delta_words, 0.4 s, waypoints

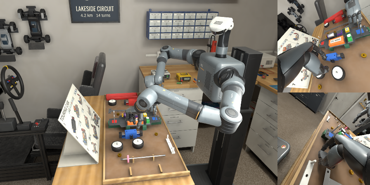R 100 711 1241, 0 100 0, 2 0 -100, 12, tips 16 26 123, 25 65 124, 6 44 70, -13 40 61. L -13 601 922, 0 100 0, 62 0 -79, 14, tips 17 -25 123, 25 -67 125, 6 -44 75, -13 -40 66. Base. Camera 737, 0 41 91, 100 -1 0

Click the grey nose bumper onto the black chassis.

R right 4 up 1 near 3 tipaway 1 cw 1 close 12t501507499i499493499m500500496r500501496 L right 0 tipaway 0 open 1t500500500i500500500m500500500r500500500 B500500500
